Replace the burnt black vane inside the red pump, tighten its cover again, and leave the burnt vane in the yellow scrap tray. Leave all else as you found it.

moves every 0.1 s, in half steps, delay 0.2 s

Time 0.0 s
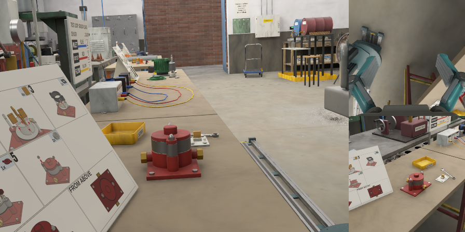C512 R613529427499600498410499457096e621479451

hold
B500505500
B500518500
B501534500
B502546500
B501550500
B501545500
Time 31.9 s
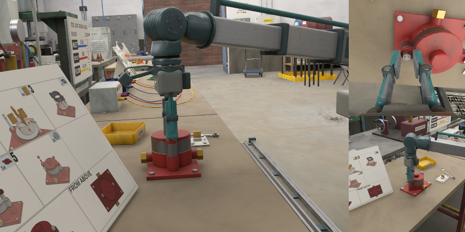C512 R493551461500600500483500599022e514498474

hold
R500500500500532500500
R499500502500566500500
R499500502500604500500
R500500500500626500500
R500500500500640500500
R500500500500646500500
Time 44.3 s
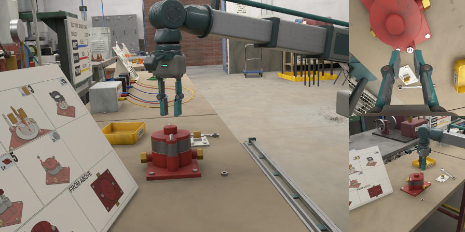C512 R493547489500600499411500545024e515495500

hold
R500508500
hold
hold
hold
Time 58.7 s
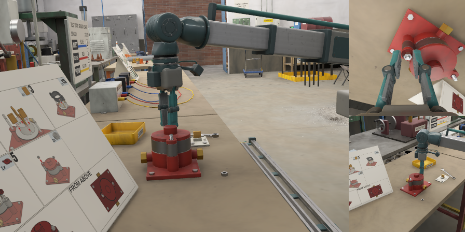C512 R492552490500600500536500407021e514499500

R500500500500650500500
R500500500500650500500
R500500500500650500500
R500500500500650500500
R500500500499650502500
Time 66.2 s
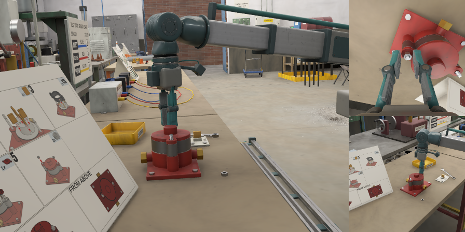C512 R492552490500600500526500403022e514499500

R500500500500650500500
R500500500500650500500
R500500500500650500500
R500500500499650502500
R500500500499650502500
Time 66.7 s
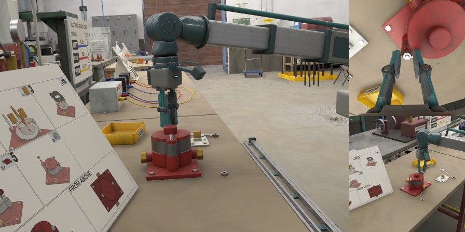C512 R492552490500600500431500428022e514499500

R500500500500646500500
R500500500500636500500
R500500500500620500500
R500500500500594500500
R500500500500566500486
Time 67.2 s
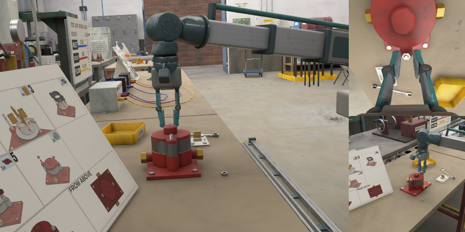C512 R492552490500600500401500516022e514499501

R500500500500540500500
R500500500500522500500
hold
hold
hold
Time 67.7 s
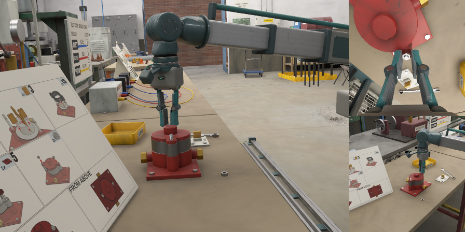C512 R492552490500600500411500546013e515499500

hold
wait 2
R497500500500466500500
R497500500500432500500
R497500500500394500500
R499498502499372502500
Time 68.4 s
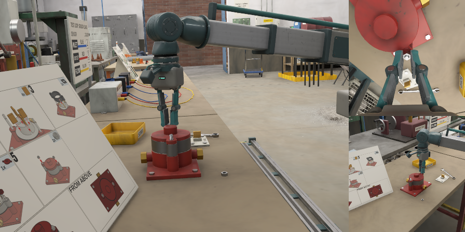C512 R492552490500600500408500540013e515499500

R499498502499358502500
R499498502500352500500
R499498502500350500500
R499498502500350500500
R499498502500350500500
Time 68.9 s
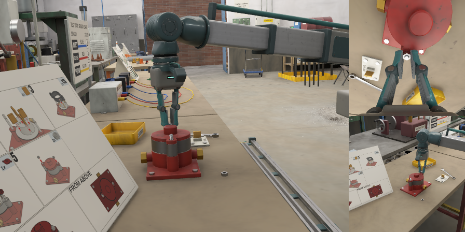C512 R492552490500600500411500454013e515499501

R499498502500350500500
R499498502500350500500
R499498502500350500500
R500498503500350500500
R500498503500350500500
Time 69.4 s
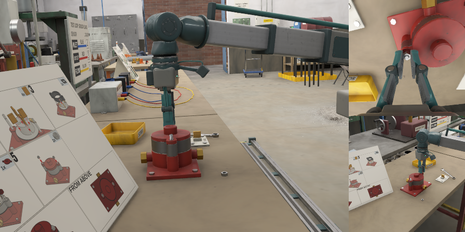C512 R492552490501600500505500400013e514499500

R500498503500350503500
R500498503500352503500
R500498503502352501500
R500498503502350501500
R499498504500350500500
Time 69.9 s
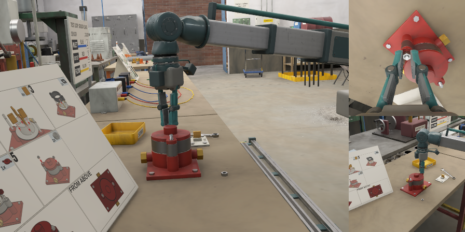C512 R492552490500600500588500452013e515498500

R499498504500350500500
R499498504500350500500
R497498503502350501500
R497498503502350501500
R497498503502352501500
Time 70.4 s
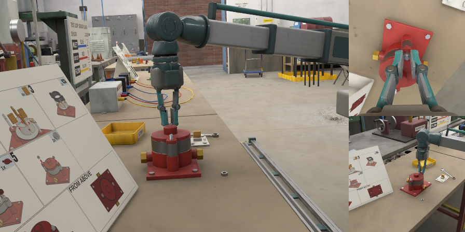C512 R492552490500600500586500551013e515498500

R497498503502364501500
R497498503502380501500
R497498503500408503500
R497498503499434502510
R497498503500460500508
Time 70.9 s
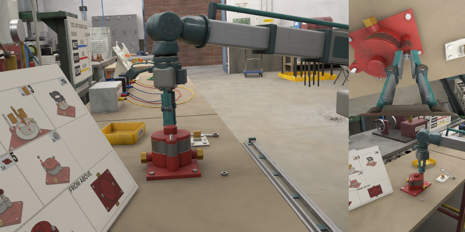C512 R492552490500600500514500599013e515498500

R497500503500478500500
hold
hold
hold
hold
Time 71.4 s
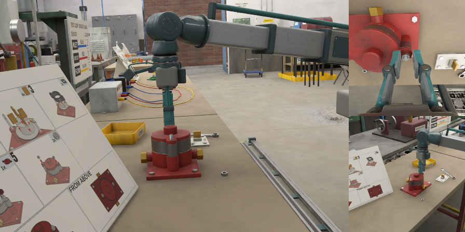C512 R492552490500600500496500600021e515498501

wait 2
R500498500500532500500
R500498500500566500500
R500500500500604500500
R500500500500628500500
R500500500500640500500
R500500500500646500500
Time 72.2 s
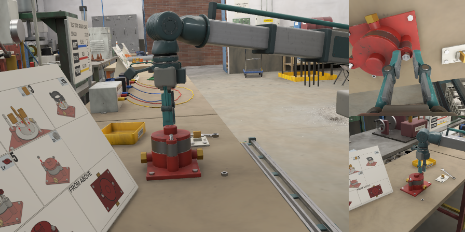C512 R492551490500600500532500595021e515498501

R501500498500648500500
R501500498500650500500
R500500500500650500500
R500500500500650500500
R500500500500650500500
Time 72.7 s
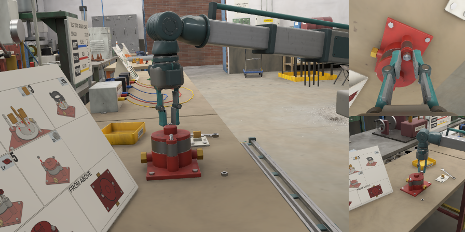C512 R492552490500600500597500524021e515498500

R500500500500650500500
R500500500500650500500
R500500500500650500500
R500500500500650500500
R500500500500650500500
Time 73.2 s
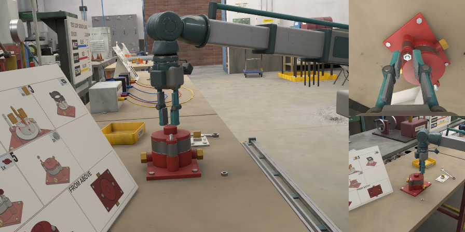C512 R492551490500600500571500429021e515498500

R500500500500650500500
R500500500500650500500
R500500500500650500500
R500500500500650500500
R500500500500650500500
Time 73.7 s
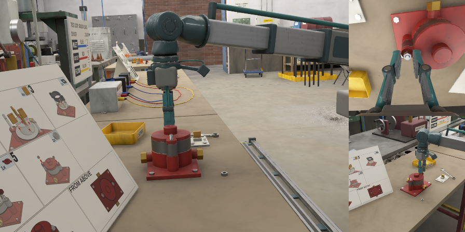C512 R492551490500600501475501403021e514498500

R500500500499650502500
R500500500499650502500
R500500500499648502500
R500500500500636500500
R500500500500620500500
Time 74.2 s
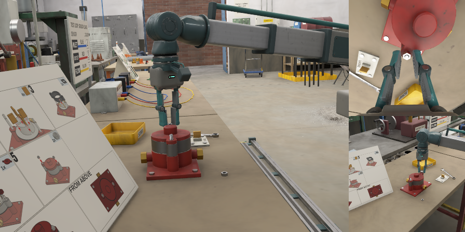C512 R492552490500600500404500471021e515498500

R500500500500592500500
R500500500500566500486
R500500500500540500500
R500500500500522500500
hold
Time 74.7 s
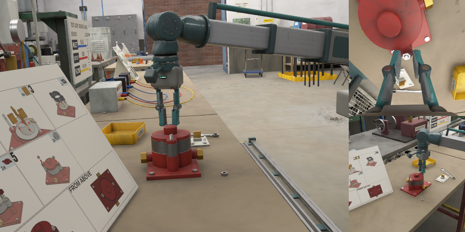C512 R492552490500600500408500540019e515498500

hold
hold
hold
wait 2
R498500499500466500500
R498500499500430500500
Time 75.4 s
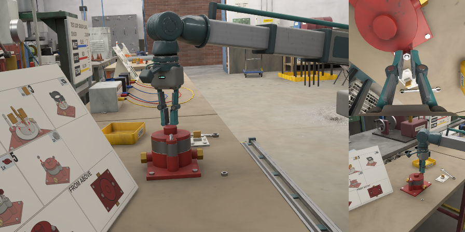C512 R492552490500600500411500546013e515498500

R498500499500388500500
R498500499500362500500
R500500500500348500500
R500500500500342500500
R500500500500340500500
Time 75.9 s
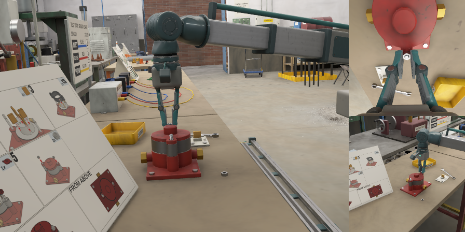C512 R492551490500600500401500488013e515498500

R500500500500340500500
R500500500500340500500
R500500500500340500500
R500500500500340500500
R500500500501338498500
